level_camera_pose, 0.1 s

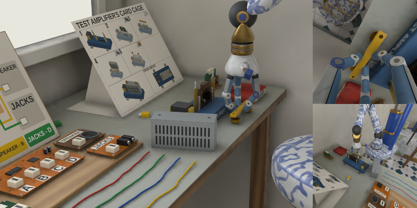R 224 469 1367, 1 100 0, -89 1 46, 26, tips 0 -15 149, 20 13 148, -21 13 148. Camera 503, -1 32 95, 100 2 0
R556617592501600500411501546026t500500500i500500500m500500500

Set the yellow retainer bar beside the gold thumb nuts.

R556619592501600501411500547011t500507497i501495500m499496500
